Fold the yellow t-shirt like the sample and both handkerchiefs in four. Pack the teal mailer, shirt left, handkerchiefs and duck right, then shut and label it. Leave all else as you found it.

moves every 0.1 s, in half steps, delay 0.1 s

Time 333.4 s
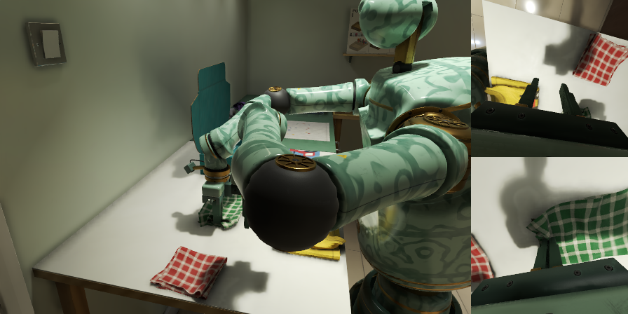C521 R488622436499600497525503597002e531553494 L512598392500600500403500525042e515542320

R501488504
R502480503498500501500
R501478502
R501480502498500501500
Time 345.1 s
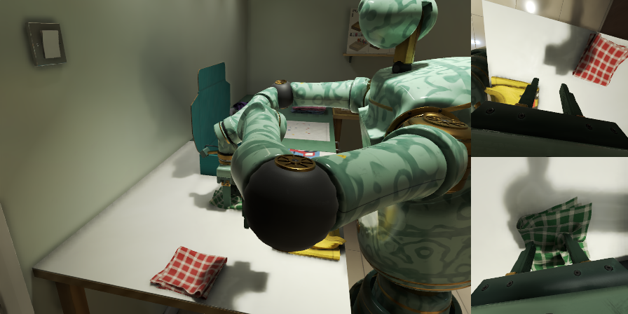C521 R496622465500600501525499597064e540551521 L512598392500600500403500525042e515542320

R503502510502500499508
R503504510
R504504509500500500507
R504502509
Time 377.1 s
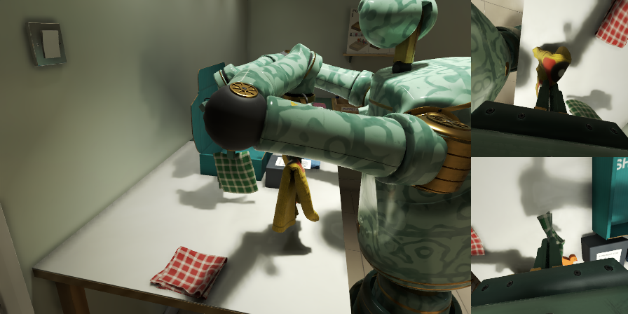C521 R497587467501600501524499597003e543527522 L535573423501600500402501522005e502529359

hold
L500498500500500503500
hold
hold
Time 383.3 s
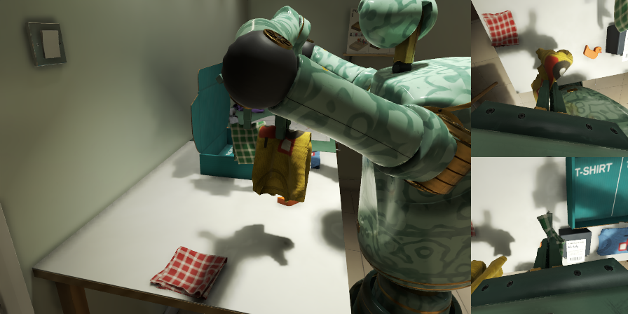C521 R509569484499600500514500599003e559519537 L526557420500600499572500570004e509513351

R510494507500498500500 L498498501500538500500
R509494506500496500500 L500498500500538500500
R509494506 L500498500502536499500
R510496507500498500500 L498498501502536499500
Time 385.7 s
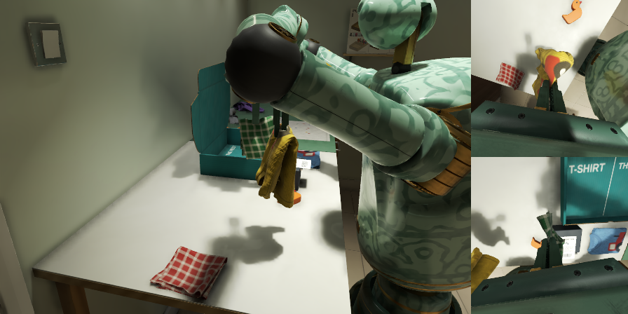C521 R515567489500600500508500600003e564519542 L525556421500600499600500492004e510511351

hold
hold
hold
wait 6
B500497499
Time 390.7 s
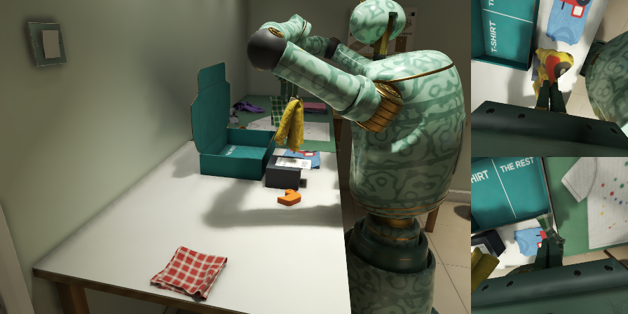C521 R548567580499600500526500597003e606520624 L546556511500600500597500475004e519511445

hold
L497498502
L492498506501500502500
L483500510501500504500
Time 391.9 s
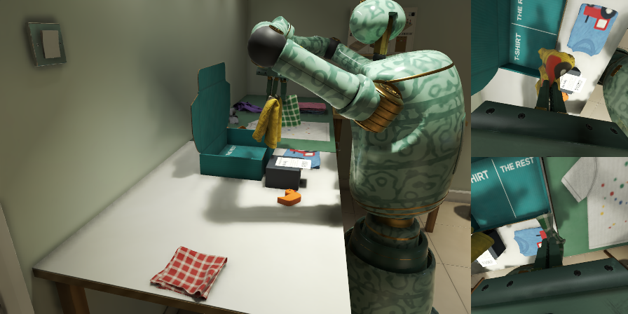C521 R548567580499600500526500597003e606520624 L524557523487599503596513476004e519510450

L448504527504498512500
L449504526505500514500
L448504524505500516500
L448504524504502519500
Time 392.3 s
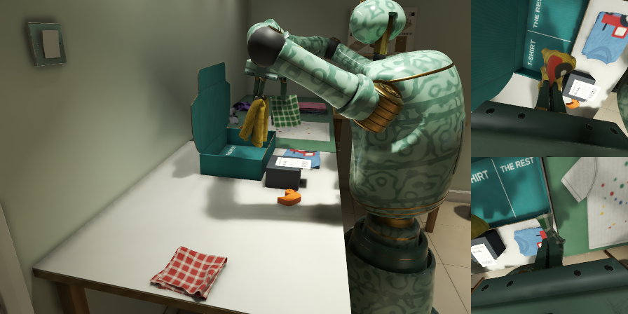C521 R548567580499600500526500597003e606520624 L513558528478597505595523477004e519510453

L448506524504502519500
L450508523506500518500
L448508521506500518500
L450510520505500516500
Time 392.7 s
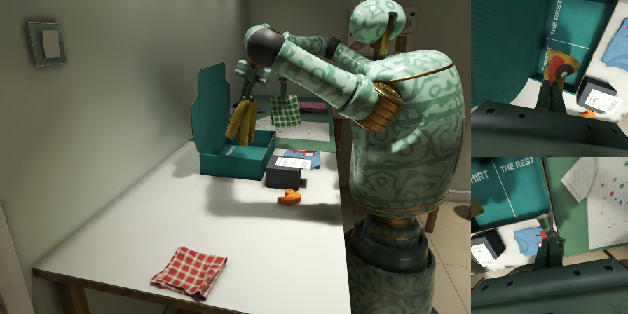C521 R548567580499600500526500597003e606520624 L503560533467594508591534478004e519511456

L452510519505500516500
L454514515504500519500
L452516513504500519500
L451520512505500516500
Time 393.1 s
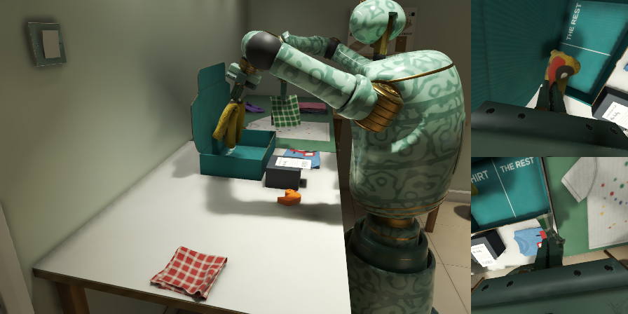C521 R548567580499600500526500597003e606520624 L491563537455588511586547479004e518514458

L453526510504500515500
L456536511505500516500
L462542509505500516500
L472546506
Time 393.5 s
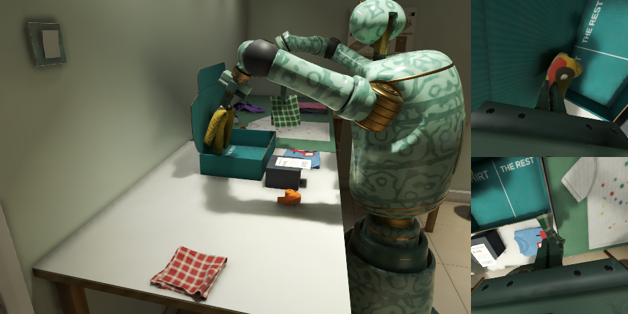C521 R548567580499600500526500597003e606520624 L483570539447584513581555480004e516519459

L481546504502500506500
L488546504
L492540503
L496528501
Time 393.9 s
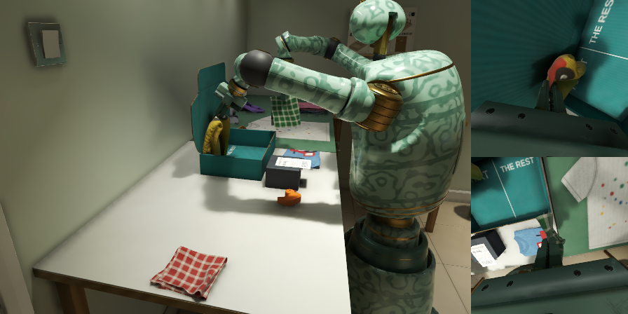C521 R548567580499600500526500597003e606520624 L479581540445582513580557481004e514525461

L500518500
L502508499
hold
hold
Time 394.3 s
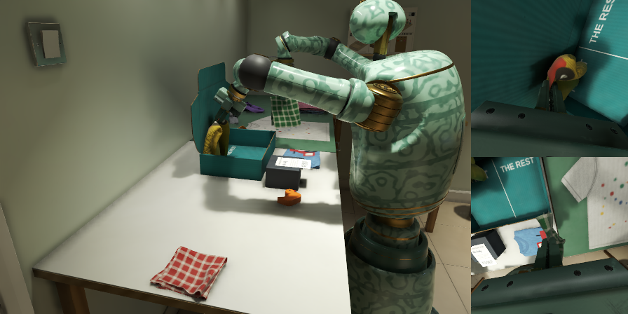C521 R548567580499600500526500597003e606520624 L479582540445582513580557481004e514526461

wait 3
L502496499
L506494498500500500500
L510492497499500496500
L513488498498500494500
L516484495498500491500
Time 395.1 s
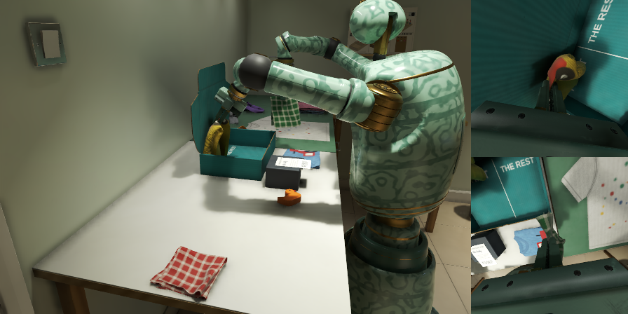C521 R548567580499600500526500597003e606520624 L481582539446583513581555481004e514525460

L521482494497502490500
L522482493498500487500
L522482493496500485500
L522482493496500485500
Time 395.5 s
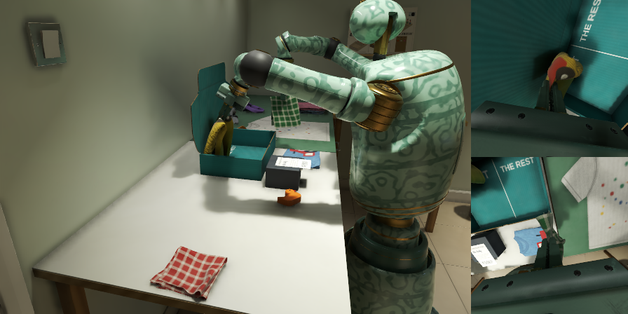C521 R548567580499600500526500597003e606520624 L485578538455588511586547479004e515523460

L524482495498500487500
L524482495498496487500
L522484493498492487500
L521486494499488486500
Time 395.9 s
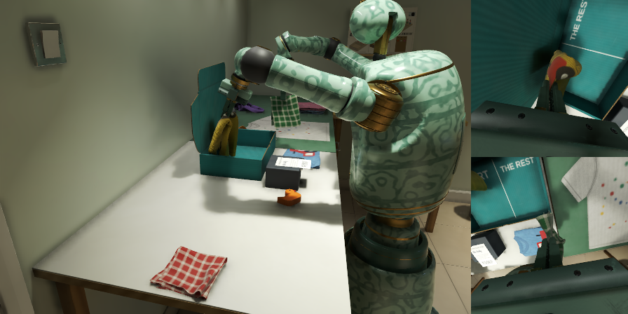C521 R548567580499600500526500597003e606520624 L490574537463593508591538481004e515521460

L521488494502484486500
L521488494502480486500
L521488494500480487500
L521488494500480487500
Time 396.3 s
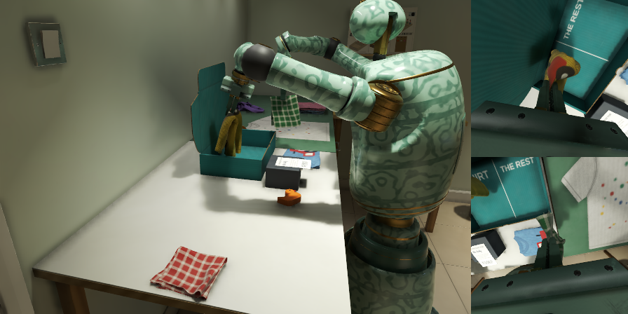C521 R548567580499600500526500597003e606520624 L494572536472596505596528493004e516520461

L520490493500480487500
L520490493500480487500
L518490494502480489500
L518490494502480486500
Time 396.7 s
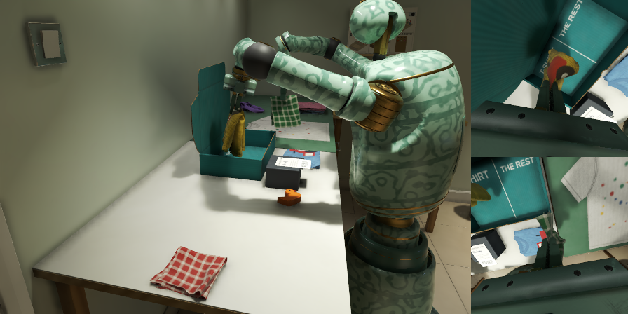C521 R548567580499600500526500597003e606520624 L498570535479598503598521506004e516519461

L516492495502480486500
L514494495502478486500
L512494496502478489500
L510492497502478489500
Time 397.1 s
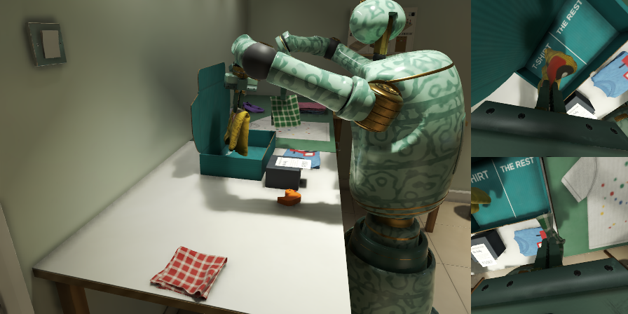C521 R548567580499600500526500597003e606520624 L501569534488599502597511521004e516520461

L509492498501474492500
L508494497501470494500
L506494498500468497500
L505494496500466497500
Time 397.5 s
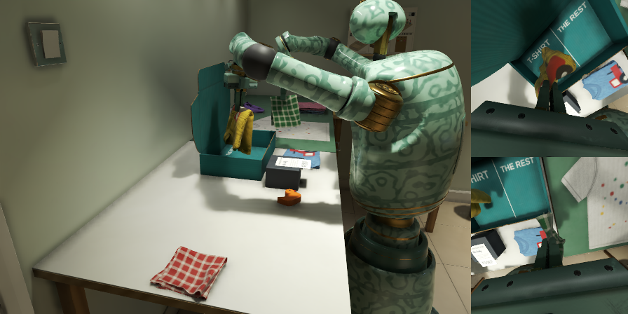C521 R548567580499600500526500597003e606520624 L502568533493600501591506540004e516520461

L506494498500464497500
L506496498500464497500
L506496498500464497500
L503494498500466497500
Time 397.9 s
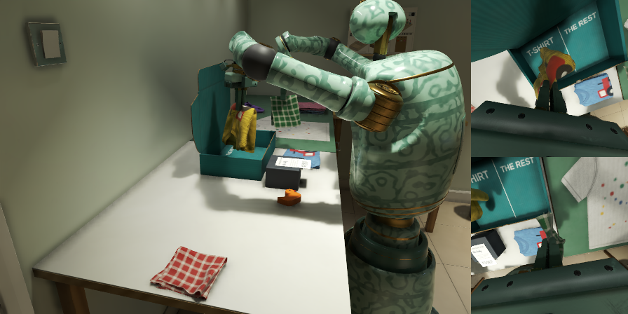C521 R548567580499600500526500597003e606520624 L503567533495600500578503562004e516520462

L503494498500466500500
L503496498500466500500
L506496498500464497500
L506496498500464497500e496514501
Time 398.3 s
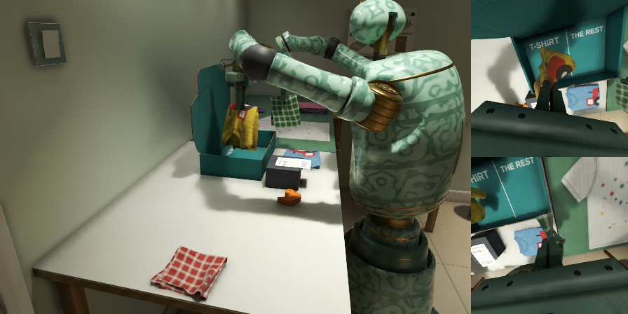C521 R548567580499600500526500597003e606520624 L504566533496600500560503580004e516520462

L503496498500466497500
L503498498500466497500
L503498498500464497500
L503498498500464500500
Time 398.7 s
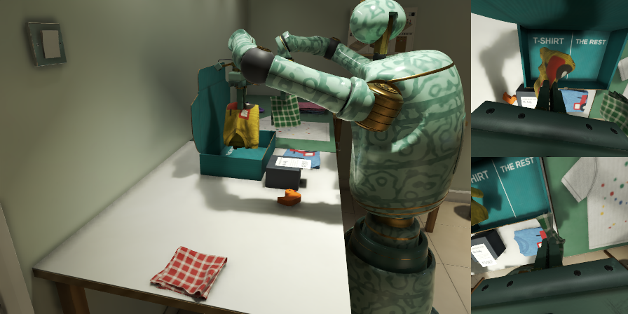C521 R548567580499600500526500597003e606519624 L504566532499600500538501593004e515523462

L503498498500464500500
L504498499503464500500
L502500499505464504500
L502500499504464505500
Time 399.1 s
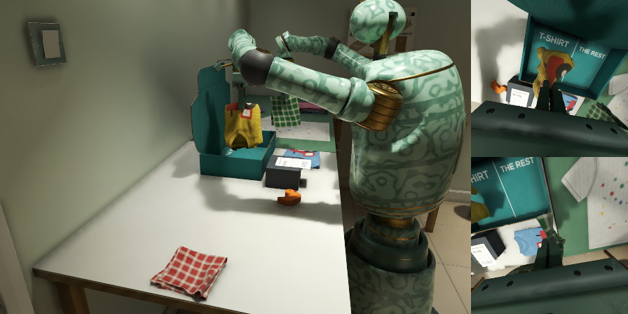C521 R548567580499600500526500597003e606519624 L505566532499600501512499599004e515524460

L503500498504464505500
L503500498504464505500
L502500499504464505500
L502500499502464503500
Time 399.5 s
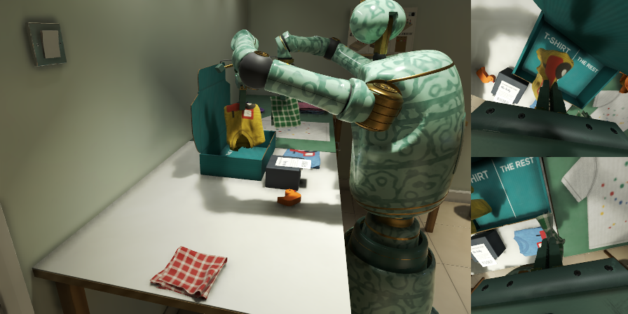C521 R548567580499600500526500597003e606519624 L505566532494600503482496598004e514525459

L502500499502462503500
L502500499504462505500
L502500499504464505500
L503502498504464505500
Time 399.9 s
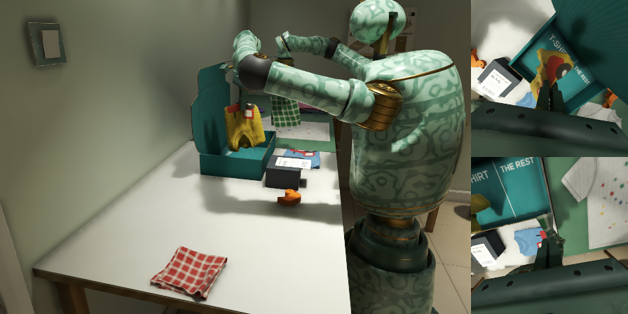C521 R548567580499600500526500597003e606519624 L505567532491600503459493591004e514526459

L503502498504464505500
L503502498504464505500
L503500498504466505500
L504502499508468507500
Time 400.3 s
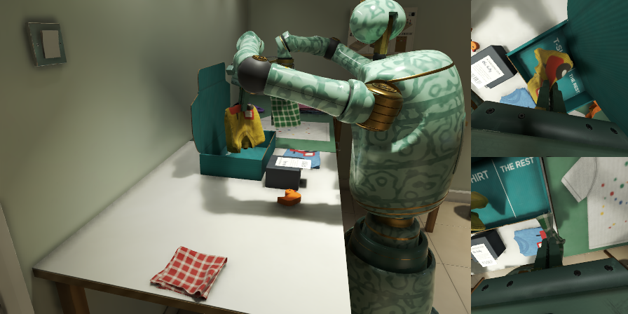C521 R548567580499600500526500597003e606519624 L505567531487599503437489577004e513528459

L504502499509470508500
L505504496509472508500
L505506496509472508500
L506506498510472510500
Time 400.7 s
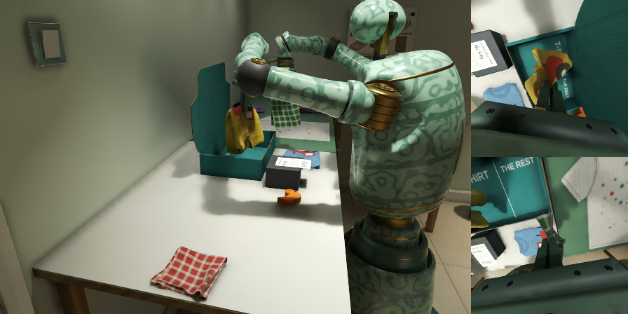C521 R548567580499600500526500597003e606519624 L506568531480598506423481561004e512530457

L506506498510472510500
L508508497510472510500
L508508497509472508500
L508508497509474508500
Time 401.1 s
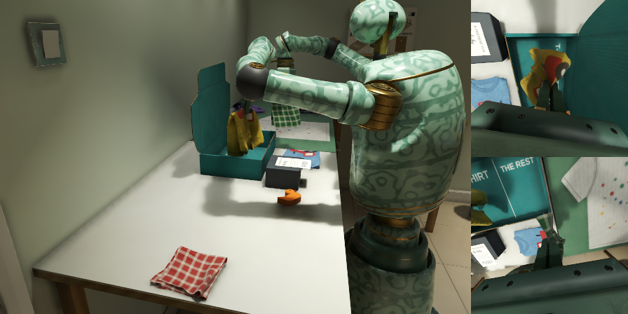C521 R548567580499600500526500597003e606519624 L507570531472596508414471542004e512532456

L506508498508476507500
L506506498508480507500
L506506498506486505500
L503502498505490504500
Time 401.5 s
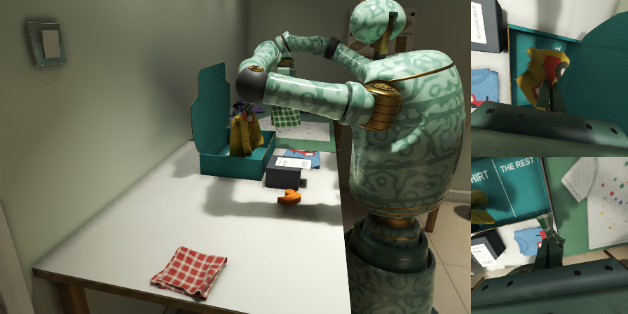C521 R548567580499600500526500597003e606519624 L508572531465593509410464526004e512534456

L502500499501494502500
L502500499
L502500499500498500500
hold
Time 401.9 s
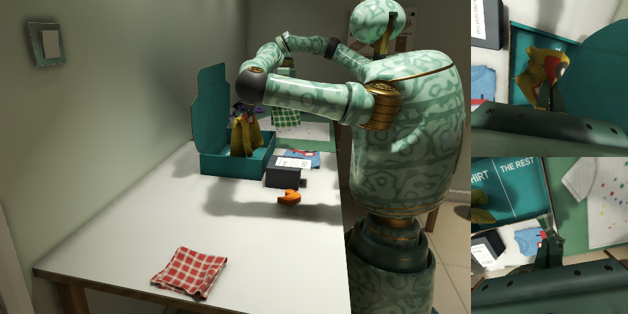C521 R548567580499600500526500597003e606519624 L509572530464593508410463522004e512534456

hold
hold
hold
hold
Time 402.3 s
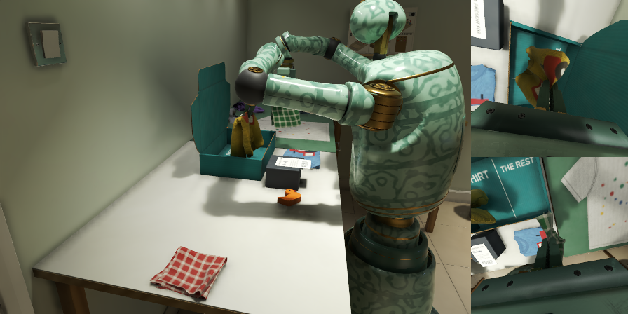C521 R548567580499600500526500597003e606519624 L509572530464593508410463522004e512534456

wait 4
L500500500501500502500
L503504500
L503510500501500502500
L506514501501500504500
L507518500501500504500
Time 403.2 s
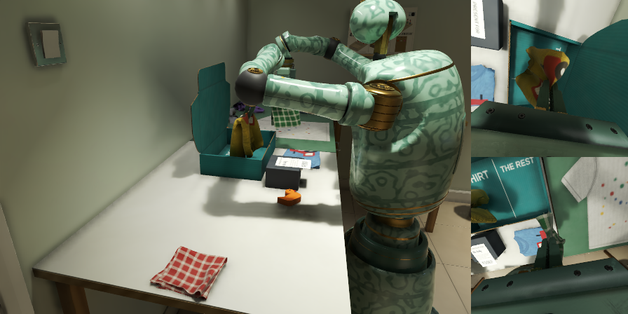C521 R548567580499600500526500597003e606519624 L509574530463593509410462522004e511535456

L512522499501500504500
L513520498502500506500
L516516498502500506500
L518512497
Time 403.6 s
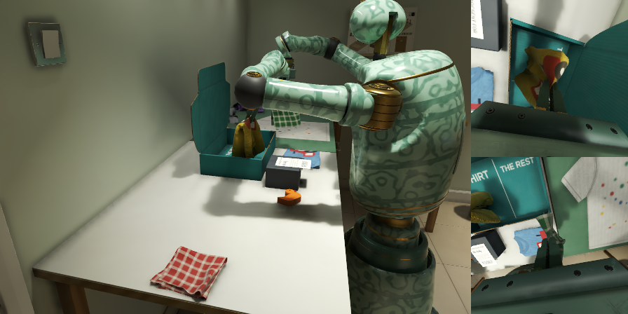C521 R548567580499600500526500597003e606519624 L511578530459591510412458522004e511538456

L521510494502500503500
L522506493
L527504492500500503500
L530504493500500503500
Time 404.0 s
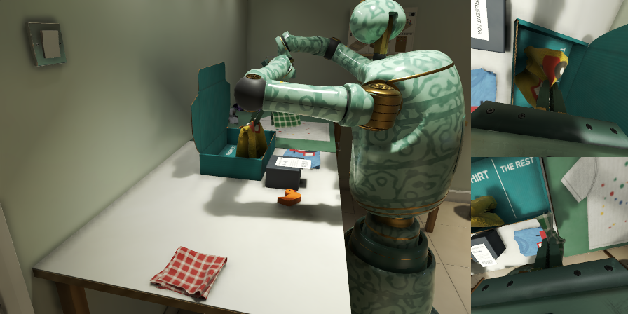C521 R548567580499600500526500597003e606519624 L515580529458590511413456521004e511539457

L531502492
L527502492501500502500
L524500495
L518500497
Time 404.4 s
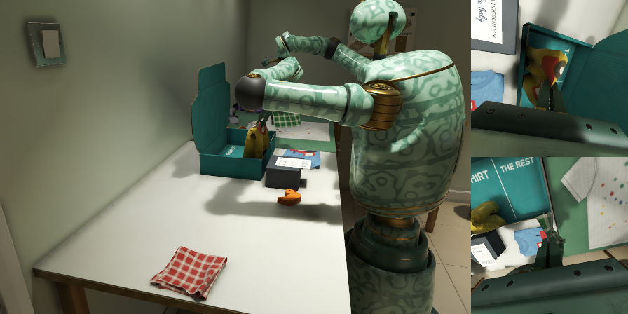C521 R548567580499600500526500597003e606519624 L521581528456589511413455521004e511538458

L510498497498498501500
L506498498
hold
L502500499
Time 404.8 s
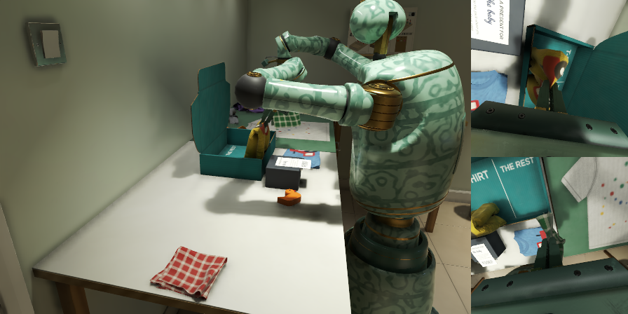C521 R548567580499600500526500597003e606519624 L523581528456589510414454521004e512538459

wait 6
L500496500
L498492501502500499500
L494488502501500494500
L491482504500500493500
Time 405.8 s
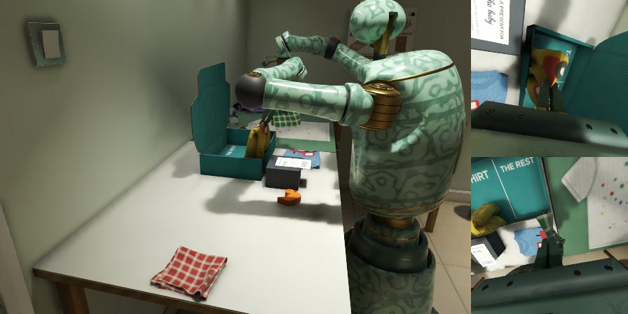C521 R548567580499600500526500597003e606519624 L523580528457589511413455521004e511538458

L490476507498500491500
L490470510497500490500
L491466512498500487500
L494462512496500485500
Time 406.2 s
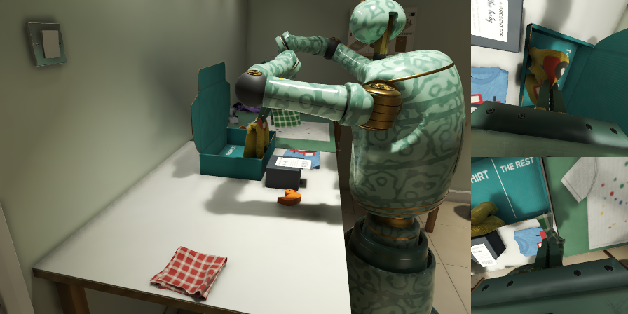C521 R548567580499600500526500597003e606519624 L520575529464593509410462522004e512535459

L501458512496500485500
L505454514496500485500
L509454516496500485500
L512456516498500487500
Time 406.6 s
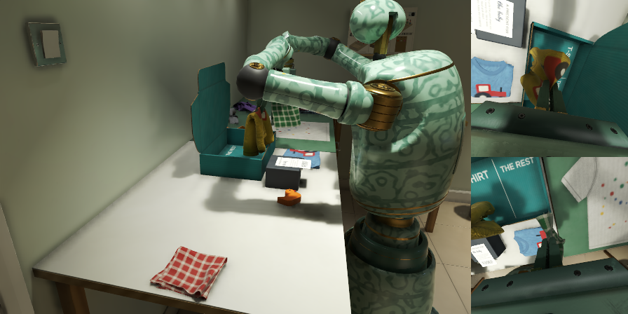C521 R548567580499600500526500597003e606519624 L520566532474596507406473523004e513530462

L514466515498500487500
L516478515498500487500
L527490512498500487500
L538498507497500490500
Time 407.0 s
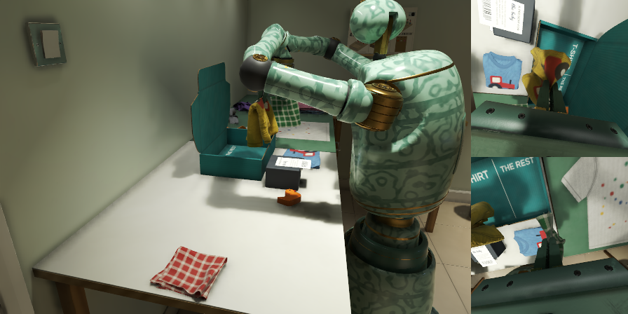C521 R548567580499600500526500597003e606519624 L523560536484599504404483524004e515527466

L550502503497500490500
L556500501497500490500
L557500499497500490500
L553504497498500491500
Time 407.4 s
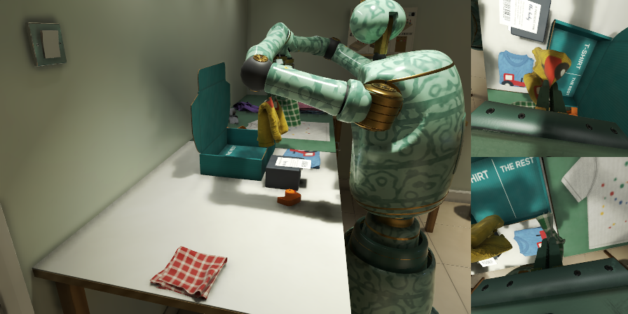C521 R548567580499600500526500597003e606519624 L534561536491600503403491524004e516528470

L548516497498500491500
L541530494
L528540497499500496500
L513542498
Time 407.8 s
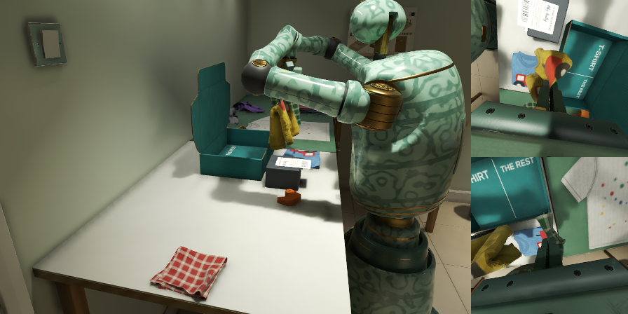C521 R548567580499600500526500597003e606519624 L543566536496600502403496524004e515534473

L504538499
L500532500
L499522498
L499514498
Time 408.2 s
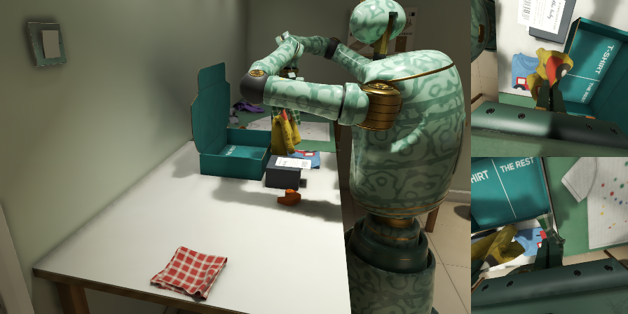C521 R548567580499600500526500597003e606519624 L544574536496600501403496524004e514539473

hold
hold
hold
hold
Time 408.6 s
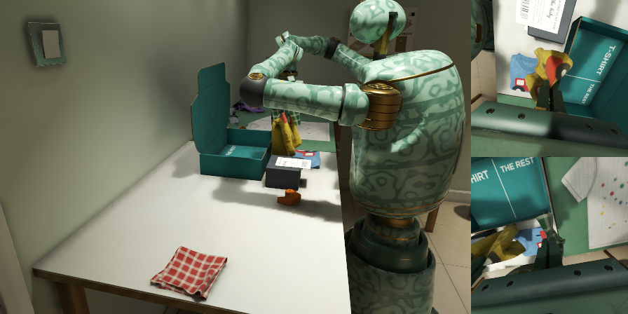C521 R548567580499600500526500597003e606519624 L544574536496600502403496524004e514540472

hold
hold
hold
hold
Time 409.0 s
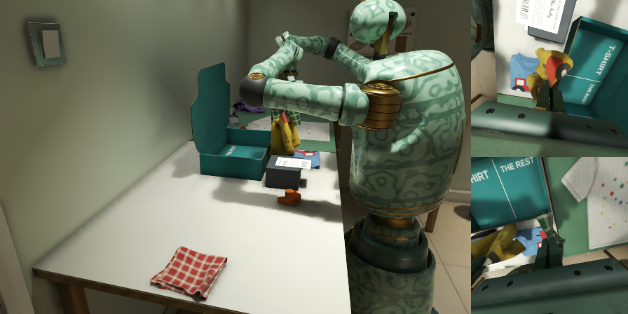C521 R548567580499600500526500597003e606519624 L543574536496600502403496524004e514540472

hold
hold
hold
hold
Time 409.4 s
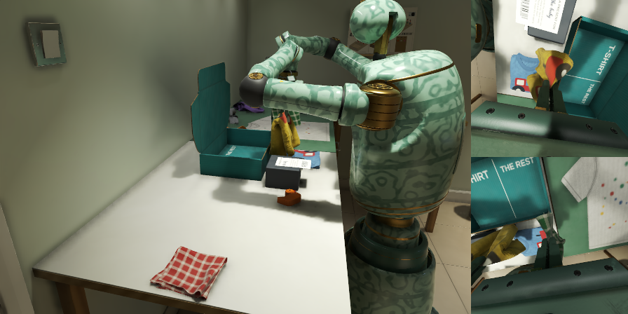C521 R548567580499600500526500597003e606519624 L543574536496600502403496524004e514540472

hold
hold
hold
hold
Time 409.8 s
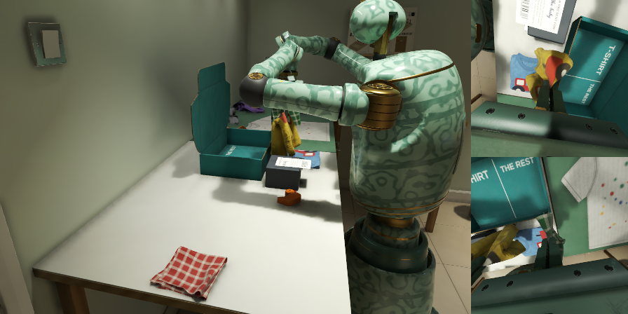C521 R548567580499600500526500597003e606519624 L543574536496600502403496524004e514540472

hold
hold
L498500501
L496500501
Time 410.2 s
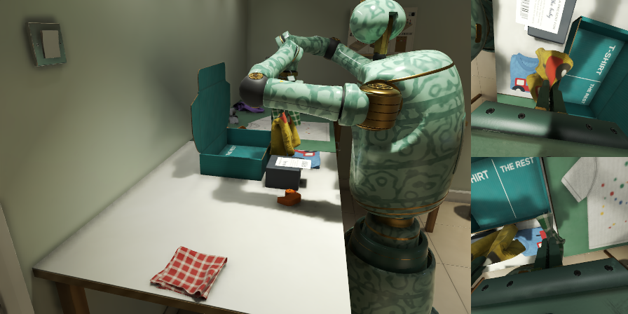C521 R548567580499600500526500597003e606519624 L543574536496600502403496524004e514540472

L491502502
L487502502
L482504503500498503500
L478504504
